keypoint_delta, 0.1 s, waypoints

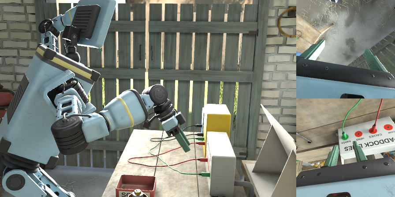R 138 422 1087, 54 84 -6, 11 0 99, 40. L -287 156 1906, 0 100 0, -40 0 92, 110. Base. Camera 588, 0 23 97, 100 -1 0

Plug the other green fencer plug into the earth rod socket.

R469468511498502499499502499 L500500500 B500500500
